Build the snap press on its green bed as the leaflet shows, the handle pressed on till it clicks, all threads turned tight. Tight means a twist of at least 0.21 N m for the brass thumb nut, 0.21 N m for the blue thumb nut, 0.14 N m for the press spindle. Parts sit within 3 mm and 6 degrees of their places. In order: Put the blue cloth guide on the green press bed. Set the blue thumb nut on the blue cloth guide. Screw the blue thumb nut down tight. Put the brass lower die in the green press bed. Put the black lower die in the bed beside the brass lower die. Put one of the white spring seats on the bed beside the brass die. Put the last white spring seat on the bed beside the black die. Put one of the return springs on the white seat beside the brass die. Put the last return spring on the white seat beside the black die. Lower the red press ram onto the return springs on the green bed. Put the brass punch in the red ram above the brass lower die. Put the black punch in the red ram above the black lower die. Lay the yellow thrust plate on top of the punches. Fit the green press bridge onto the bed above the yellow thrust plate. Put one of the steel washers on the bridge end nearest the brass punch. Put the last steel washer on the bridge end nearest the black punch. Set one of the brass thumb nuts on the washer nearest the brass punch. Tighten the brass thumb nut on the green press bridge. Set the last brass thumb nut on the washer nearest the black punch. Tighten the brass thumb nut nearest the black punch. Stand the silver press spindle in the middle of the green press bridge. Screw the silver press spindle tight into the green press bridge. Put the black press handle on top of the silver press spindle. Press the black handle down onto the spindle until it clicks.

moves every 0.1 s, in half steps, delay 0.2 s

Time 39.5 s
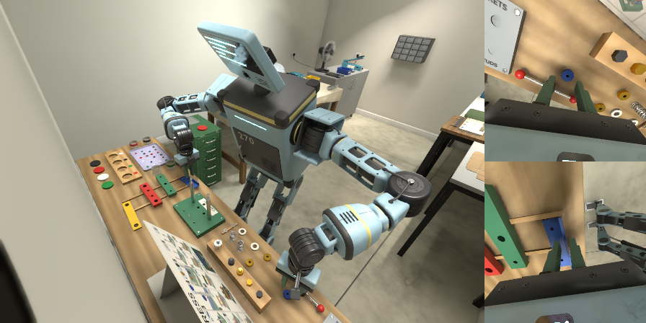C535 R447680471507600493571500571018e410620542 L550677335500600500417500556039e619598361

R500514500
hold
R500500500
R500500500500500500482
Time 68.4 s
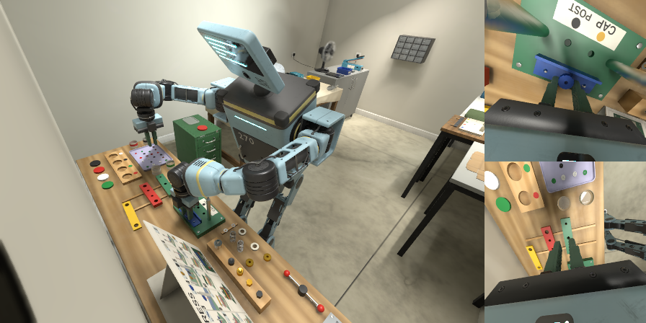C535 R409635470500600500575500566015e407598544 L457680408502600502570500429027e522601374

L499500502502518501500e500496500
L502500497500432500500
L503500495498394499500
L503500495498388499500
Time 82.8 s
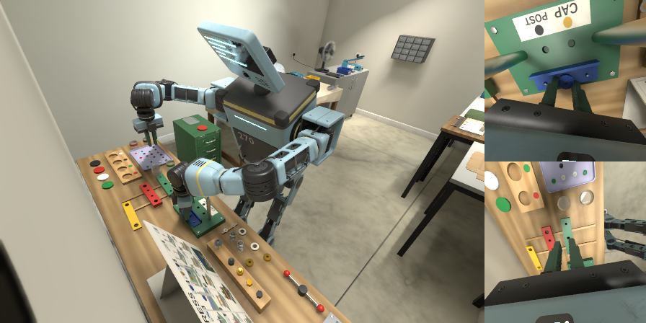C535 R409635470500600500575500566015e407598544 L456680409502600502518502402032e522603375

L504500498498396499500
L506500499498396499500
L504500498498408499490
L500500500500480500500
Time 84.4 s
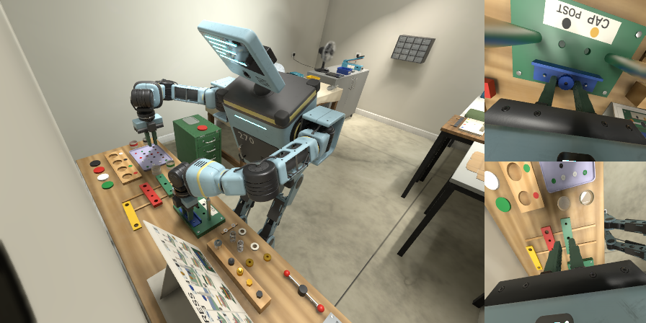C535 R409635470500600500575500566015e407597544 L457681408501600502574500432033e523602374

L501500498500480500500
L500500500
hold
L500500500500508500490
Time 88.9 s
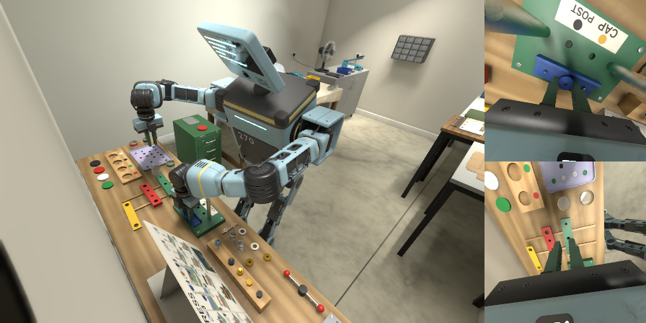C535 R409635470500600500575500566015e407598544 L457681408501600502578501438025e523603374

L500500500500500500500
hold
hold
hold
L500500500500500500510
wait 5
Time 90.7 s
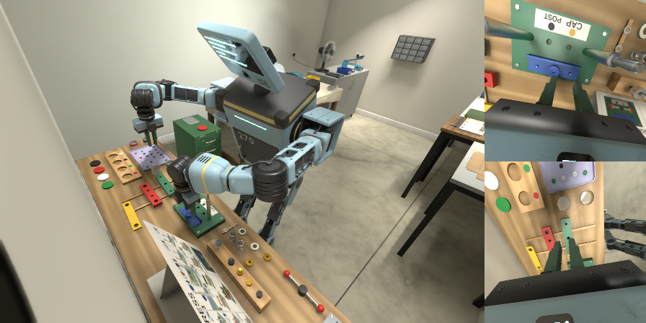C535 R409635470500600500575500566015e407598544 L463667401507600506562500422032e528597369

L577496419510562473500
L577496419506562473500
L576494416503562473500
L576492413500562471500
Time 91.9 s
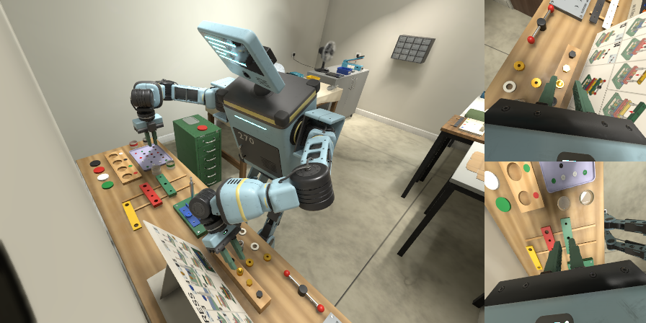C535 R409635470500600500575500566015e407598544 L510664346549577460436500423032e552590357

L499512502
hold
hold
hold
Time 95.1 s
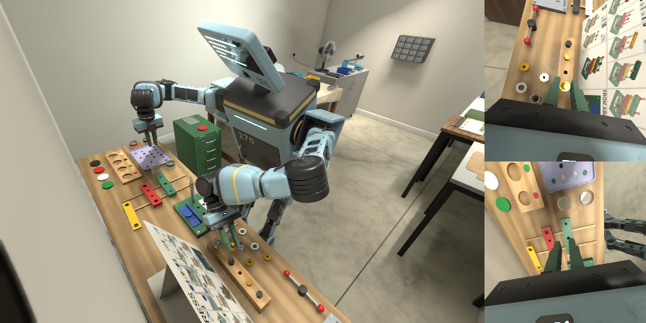C535 R409635470500600500575500566015e407598544 L503659361535576446416500446020e548585359

L449450579501550498500
L450452580501548498500
L450450580500548500500
L448450580500550500500
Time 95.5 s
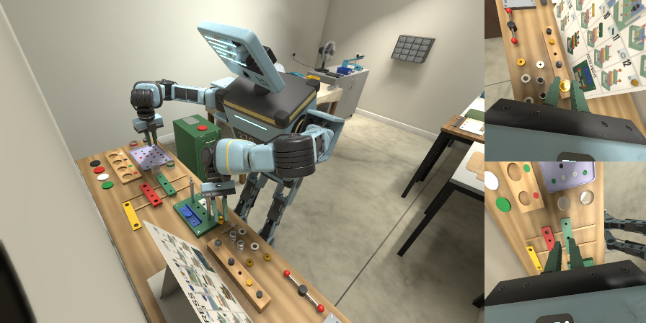C535 R409635470500600500575500566015e407598544 L492648378512576437402500481020e539573367

L447454582500550500500
L447464585500550500500e472472536
L451498583500548500500e464488536
L458536573500542500500
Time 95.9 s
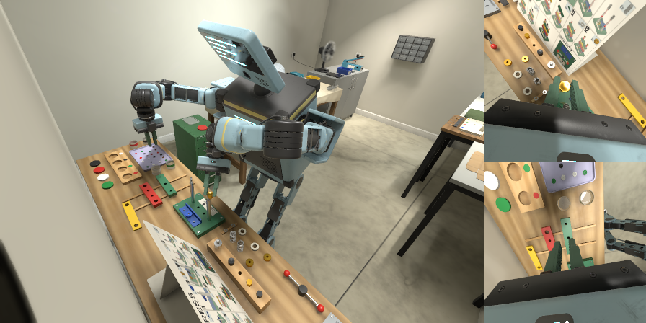C535 R409635470500600500575500566015e407598544 L481637396488576437402500519020e532566374

L473572545500528500500
L488594518502512501500
L496604507
L499604502e471574505
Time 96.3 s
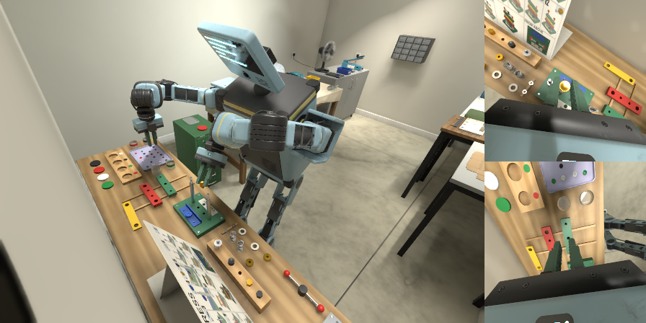C535 R409635470500600500575500566015e407598544 L472643411470576443412501548020e523568381

L502598501500500500500e477576502
L502586501e482566505
L502564501
L500536500
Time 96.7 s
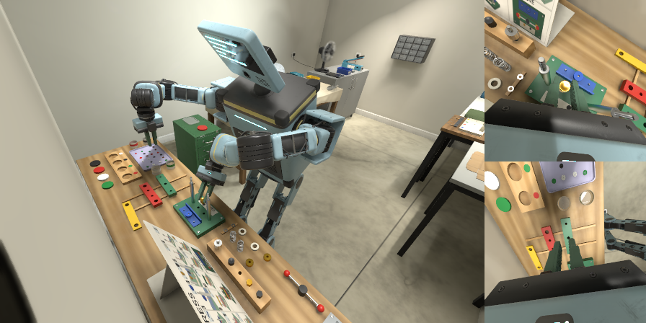C535 R409634470500600500575500566015e407597544 L472666412469577444413500549020e516584382

L500518500
L500508500
hold
hold
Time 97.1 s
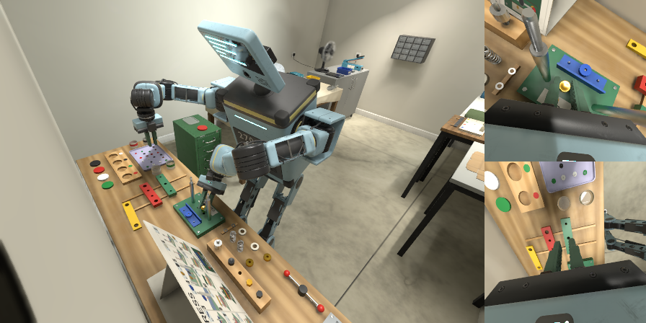C535 R409635470500600500575500566015e407597544 L472676413469577444413500549020e514591383

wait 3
L500506500
L501512498
L501516498
L500512500
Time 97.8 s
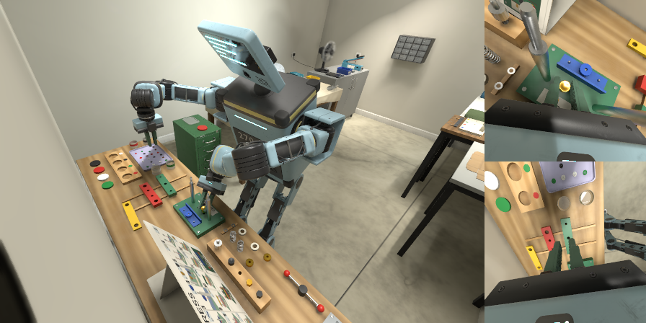C535 R409635470500600500575500566015e407597544 L472676413469577444413500549020e514592383

L500508500
hold
hold
hold
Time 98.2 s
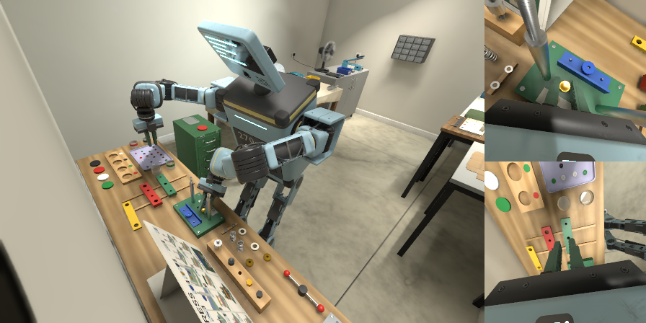C535 R409635470500600500575500566015e407597544 L472679412469577444413500549020e514594384

L500504500
L500508500500500500510
L500508500500500500506
hold
hold
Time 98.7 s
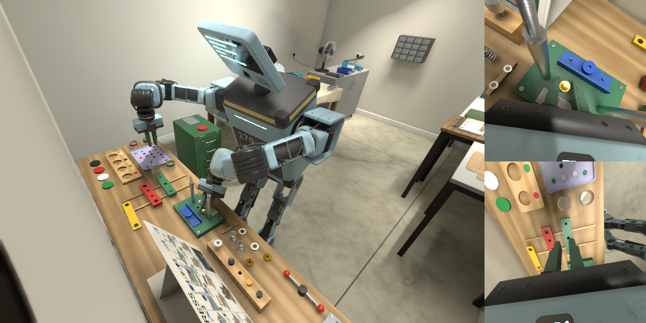C535 R409635470500600500575500566015e407597544 L472680412469577444413500549027e514595384

hold
hold
L503478507
L509456515
L525456542
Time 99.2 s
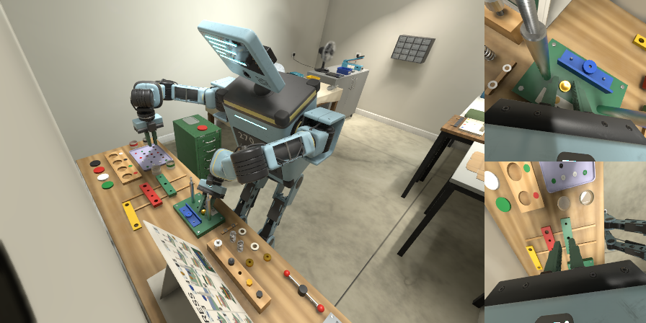C535 R409635470500600500575500566015e407597544 L472680413469577444413500549026e514595384

L540462567500500500507
L552462570
L559462548498498499500
L551472491498494499500
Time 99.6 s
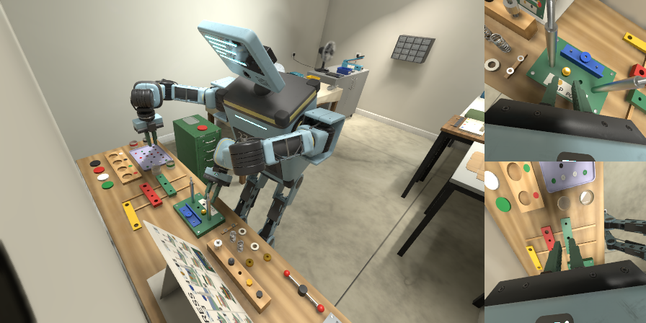C535 R409635470500600500575500566015e407597544 L479670423468577444413500549033e512591387

L541482434500494500500
L532490404500494500500
L525496399500494500500
L521496402500494500500
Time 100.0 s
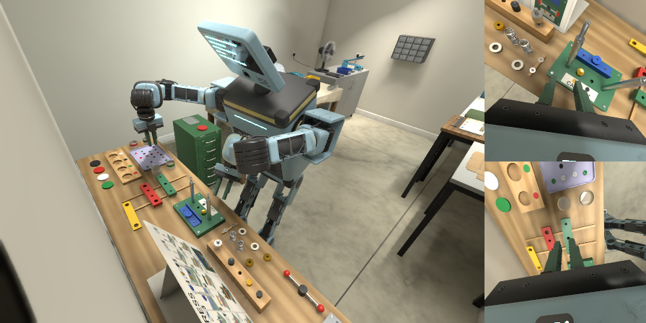C535 R409635470500600500575500566015e407597544 L489665418470577443411500546033e515587384

L521496402500494500500
L522496400500492500500
L522496400500492500500
L521496402500494500500
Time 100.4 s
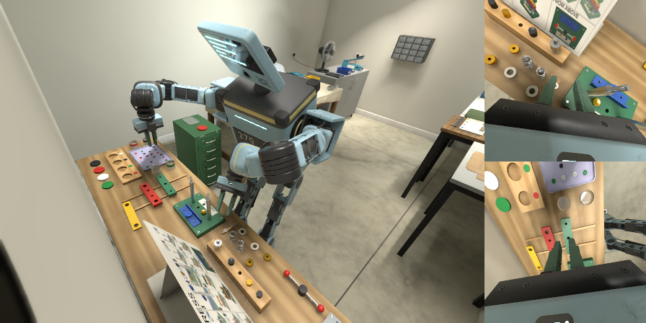C535 R409635470500600500575500566015e407597544 L494664396473577442409500542033e532581368

L521496402498494499500
L521496402498494499500e595506464
L522498404500494500500e601526466
L519502412e587532476
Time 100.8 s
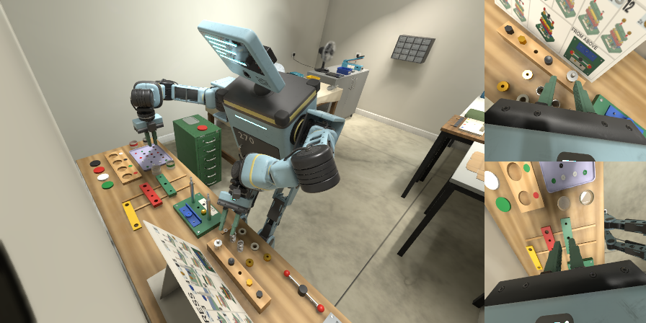C535 R409635470500600500575500566015e407597544 L499663373476576440407500537033e552578359

L516508427499496502500e561522487
L511520457
L503520485
L500518500
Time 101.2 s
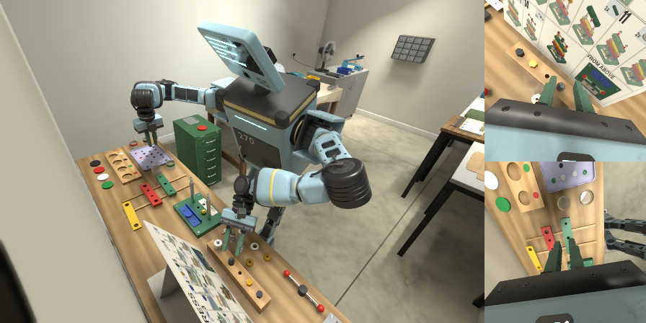C535 R409635470500600500575500566015e407598544 L502664356478576439406500534033e570583353

L499508502
hold
hold
hold
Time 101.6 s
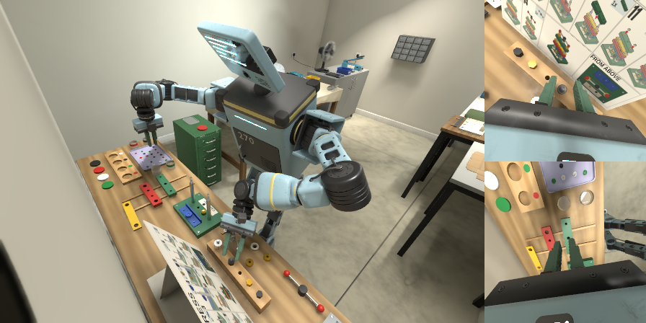C535 R409635470500600500575500566015e407598544 L503667355478576439406500534033e571585353

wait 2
L500514500
L502528501501498498500
L502534501e495534497
L500534500e499544497
L500528500e502532497
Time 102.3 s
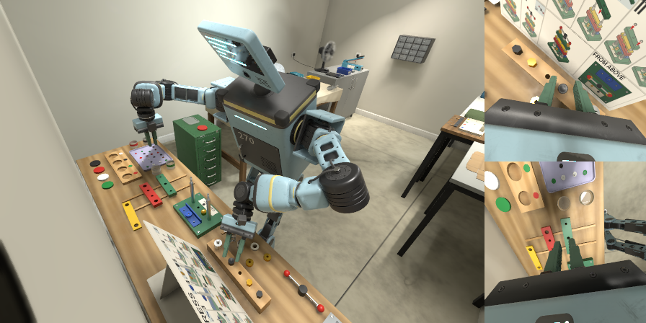C535 R409635470500600500575500566015e407598544 L503671355478577439406500533033e570587353

L500516500
L500508500
hold
hold
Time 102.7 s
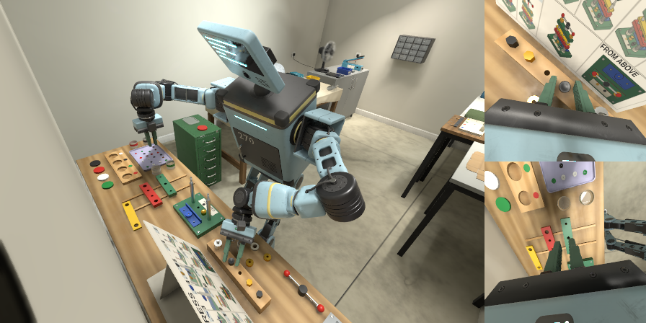C535 R409635470500600500575500566015e407598544 L503676355479577439406500533033e570594352

L500500500500500500480
hold
hold
hold
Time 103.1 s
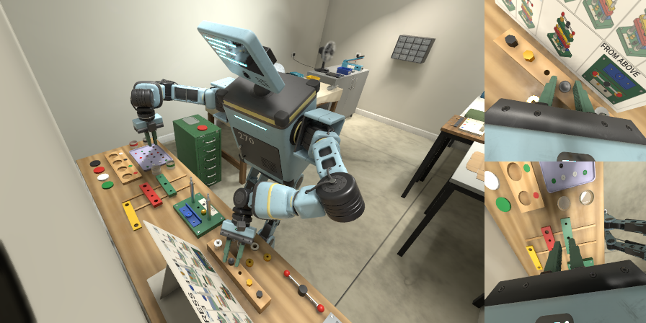C535 R409635470500600500575500566015e407598544 L503677355479577439406500533025e570594352

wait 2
L500490500500500500490
L500480500
L500480500
L499482502
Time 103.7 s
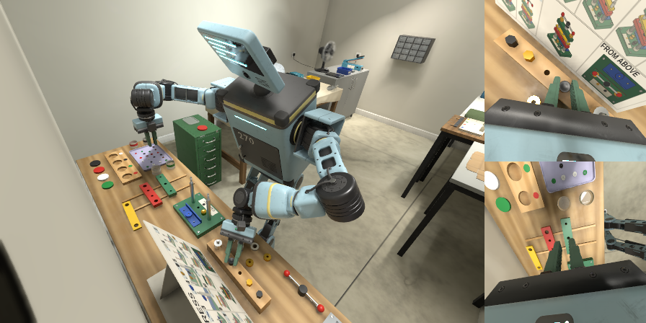C535 R409635470500600500575500566015e407598544 L503676355479577439406500533021e570594352

L495470508500502500500
L487454520500506500500
L472446546500514500500
L457446570500522500500
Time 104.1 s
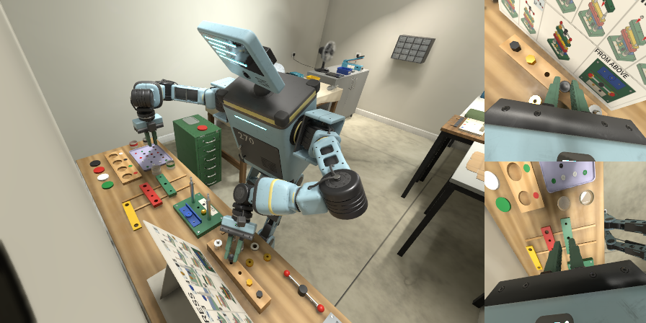C535 R409635470500600500575500566015e407598544 L502671356478577440406500534020e571591352

L450448580498524499500e446464513
L451450583498524499500e441462517
L451450583500526500500e443466522
L452450581500526500500e446468524
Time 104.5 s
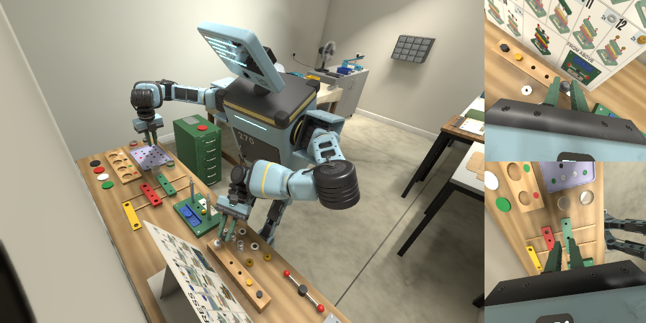C535 R409635470500600500575500566015e407598544 L494659370470576443412500547020e563584354

L450450580500526500500e445466529
L449450582503524499500
L451452583503524499500
L451450583500526500500
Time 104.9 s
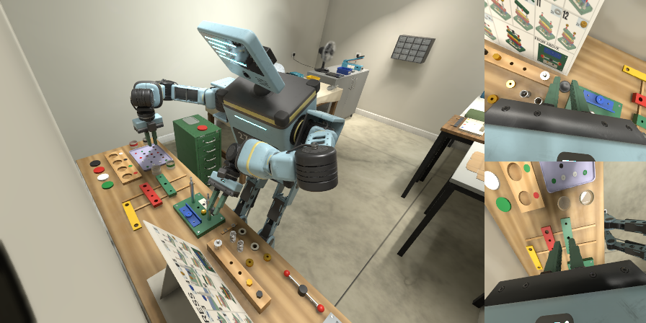C535 R409634470500600500575500566015e407598544 L483648388459576450423501563020e551576360

L450454584500526500500
L452464585500526500500
L453498579500524500500e444496538
L460538569499522502500e439518535
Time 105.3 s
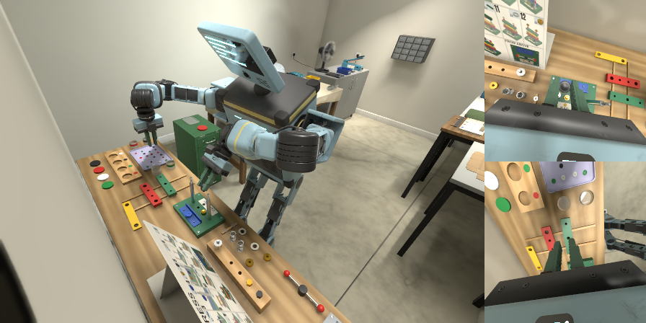C535 R409635470500600500575500566015e407598544 L473637406451577459436501577020e539570368

Re500500500 L473574545501514503500e450544522
L490594520502506501500
L498602503
L503606499
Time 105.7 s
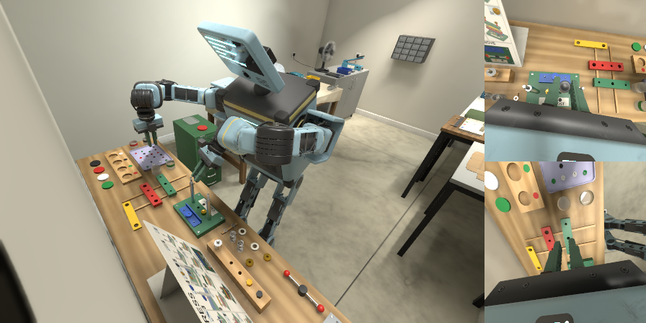C535 R409635470500600500575499566015e407598544 L464644421445577466449501586020e527574375

L503596499
L502584501
L500562500
L501538498
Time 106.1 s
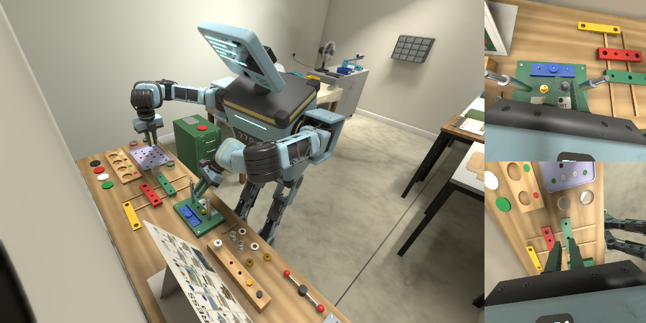C535 R409635470500600500575500566015e407597544 L464666422445577468449500586020e521589376

L502518501
L500508500
hold
hold
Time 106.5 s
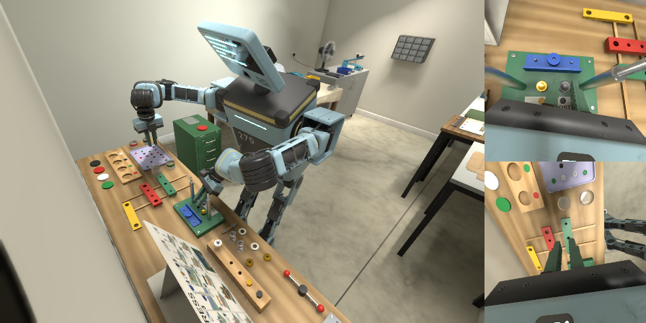C535 R409635470500600500575500566015e407597544 L464676422445577468449500586020e520596377

hold
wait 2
L498506499
L497512498
L498514499
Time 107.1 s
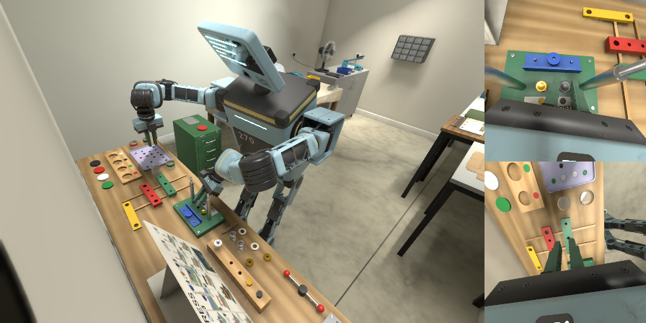C535 R409635470500600500575500566015e407597544 L464676422445577468449500586020e520596377

L500512500
hold
L500502500
hold
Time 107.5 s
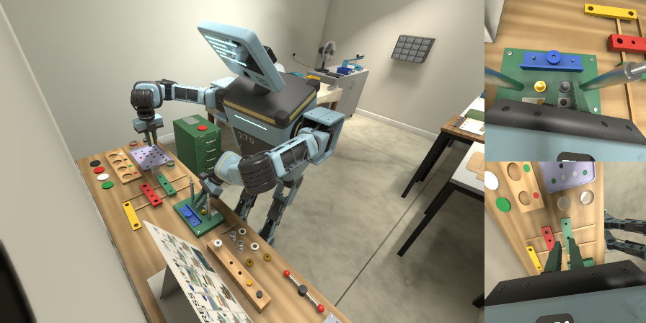C535 R409635470500600500575500566015e407597544 L464679421445577468449500586020e520598377

hold
L500504500
L500508500500500500510
L500506500500500500506
hold
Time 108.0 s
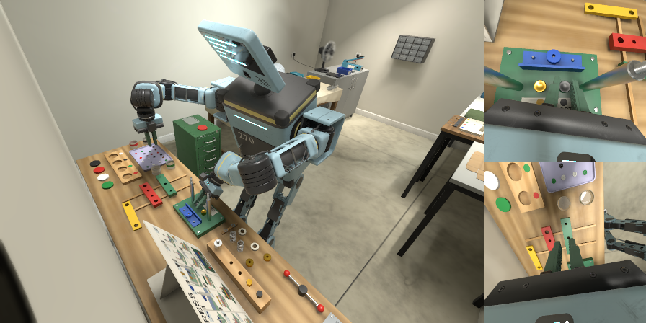C535 R409635470500600500575500566015e407597544 L464680422445577468449500586021e520598377

hold
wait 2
L500474500
L500444500
L500418500
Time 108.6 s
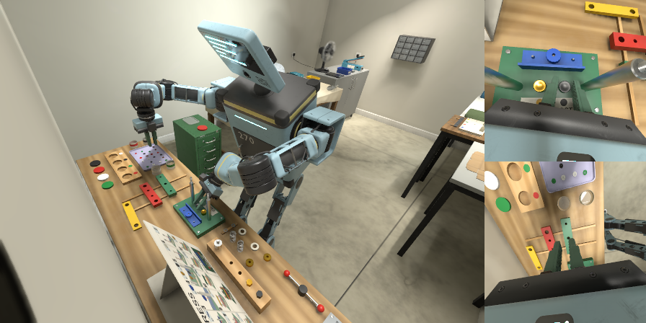C535 R409635470500600500575500566015e407597544 L464680422445577468449500586026e520599377

L501404498500502500500
L504396493500504500500
L510398485500510500515
L519412467500520500500e576428461
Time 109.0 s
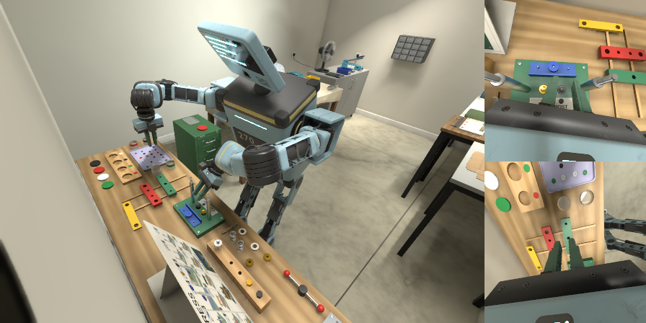C535 R409635470500600500575500566015e407597544 L464664421444577468450500587026e523587375

L530432450500528500500
L537456443501534498500
L539474440499536497500
L541490441498536499500
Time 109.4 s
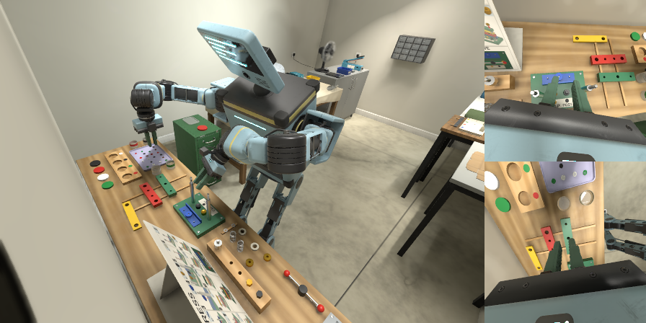C535 R409635470500600500575500566015e407598544 L468645414440577476463500593026e539573367

L546494444500538500500e628500469
L554496449500538500500e626498482
L562496457500538500500e623494494
L576498468499536497500
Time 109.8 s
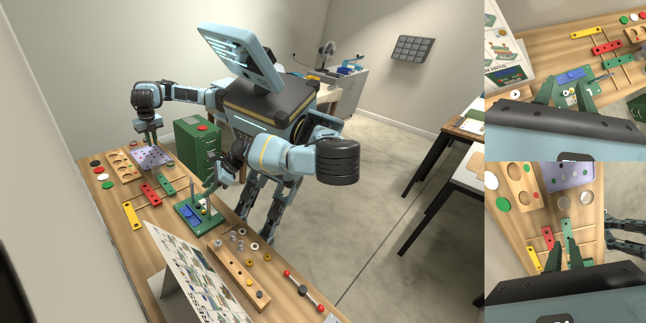C535 R409635470500600500575500566015e407598544 L477641401436577494490500600041e567571357

L587496480498534499500
L593510496500532500500e627544511
L594528506500528500500e618584512
L575558506499522497500e587592509
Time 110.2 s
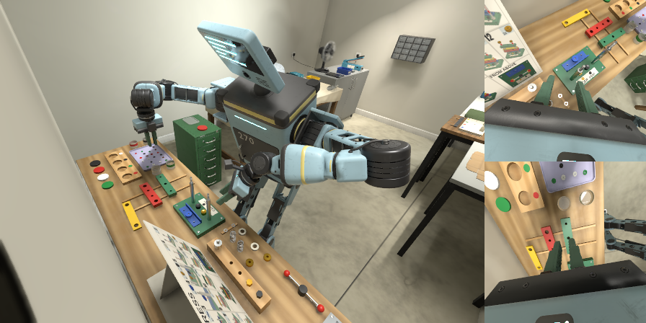C535 R409635470500600500575500566015e407598544 L494640394437577511517500599041e595571358

L550584504498514499500e546566506
L527600503498508499500e512554500
L511600502
L503600499
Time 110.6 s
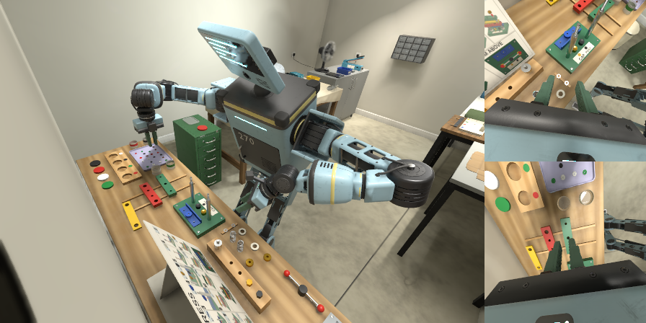C535 R409635470500600500575500566015e407598544 L510651395439576521533500594041e614588360

L503592499
L500566500
L500540500
L500520500
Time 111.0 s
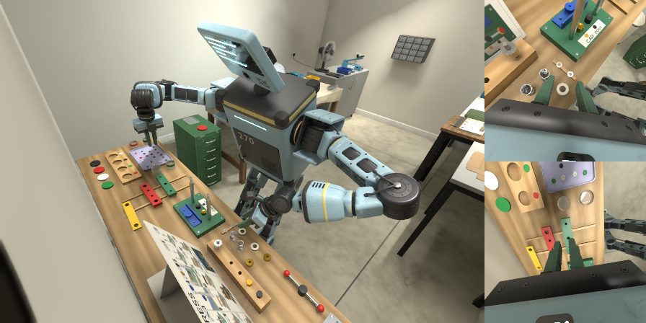C535 R409635470500600500575500566015e407598544 L512673395440577522534500594041e610598357

L500510500
hold
hold
hold
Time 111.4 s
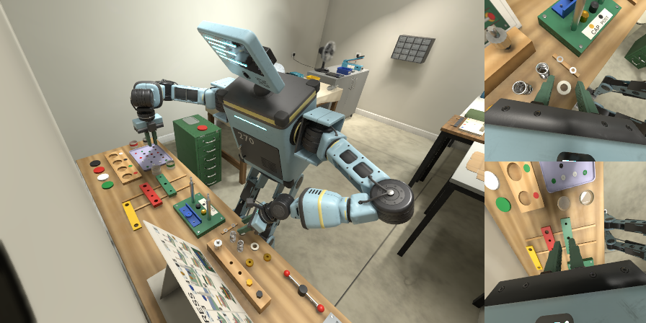C535 R409635470500600500575500566015e407598544 L512679396440577522534500594041e608601357

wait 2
L501516503
L499530504
L499530504
L499524502
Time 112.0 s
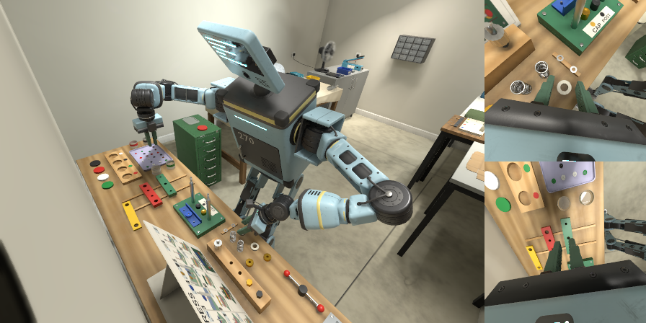C535 R409635470500600500575500566015e407598544 L512681396440577522534500594041e608602357

L500514500
hold
hold
L500500500500500500483
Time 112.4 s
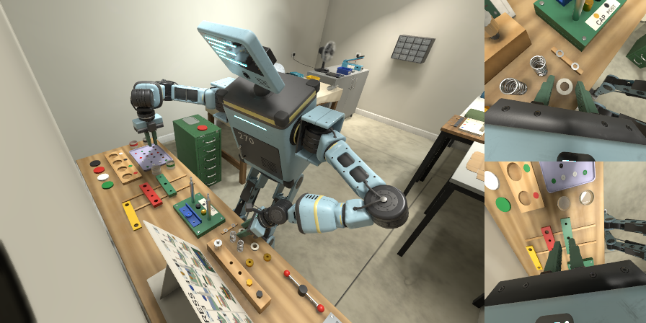C535 R409635470500600500575500566015e407598544 L511685396440577522534500594041e606606356

hold
hold
hold
hold
L500500500500500500493
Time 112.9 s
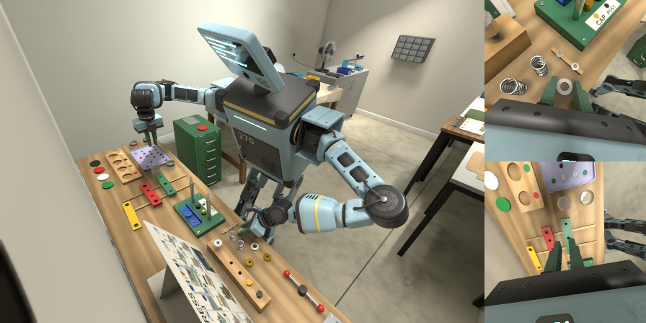C535 R409635470500600500575500566015e407598544 L511685396440577522534500594030e606606356

hold
L500500500500500500504
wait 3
L498472499
L494444498500498500500
L477426499500496500500e493458496
L456416498502496501500
L438416500502494501500
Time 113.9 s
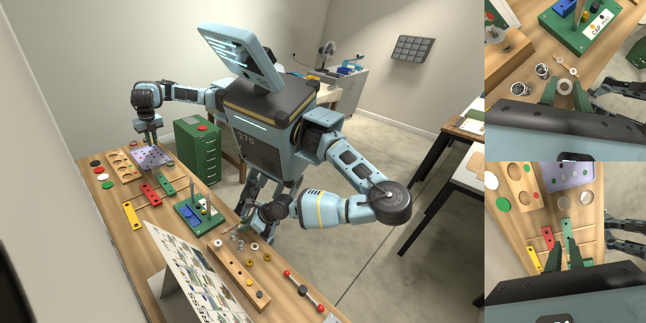C535 R409635470500600500575500566015e407598544 L510677396439577521533500594030e608602357

L426422507500490500500
L426422514500490500500
L433420523500490500500e427454491
L437418531500490500500e423450498
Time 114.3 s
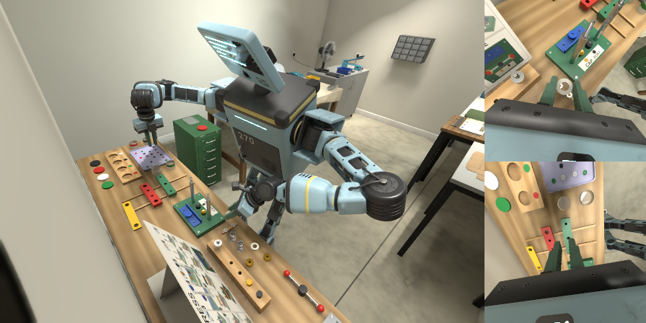C535 R409635470500600500575500566015e407598544 L496659397438577518528500596030e598594354

L439420532502490501500e426452504
L443440532502490501500e429462506
L451464528499490502500e434476507
L472496518e457498503
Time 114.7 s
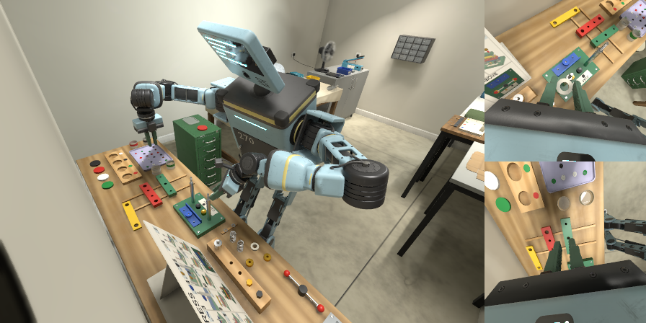C535 R409634470500600500575500566015e407598544 L482642403437577513520499598030e581583353

L490518505e485512497
L500520500
L501510498
L500504500
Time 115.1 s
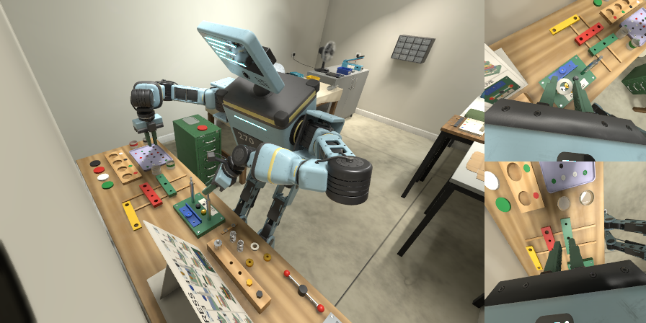C535 R409635470500600500575500566015e407598544 L477642406436576511517500599030e571581354

hold
hold
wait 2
L501516503501500498500
L499534504
